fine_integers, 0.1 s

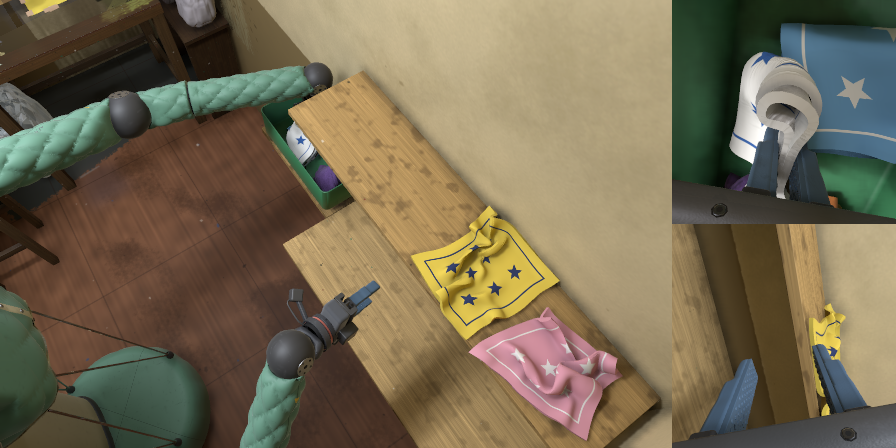R 802 -331 1123, 94 14 -31, 31 4 95, 50. L 1006 258 862, -20 0 -98, 98 1 -20, 10. Base. Camera 595 -554 2079, 23 37 -90, 84 -55 -2
80206,-33115,112292,13499,15594,11319,4996,100597,25833,86157,-21117,-21227,2084,1026,0,0,0

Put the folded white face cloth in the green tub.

80218,-33120,112286,13500,15595,11323,4996,101803,25832,85387,-21140,-21251,1963,581,-1,0,2
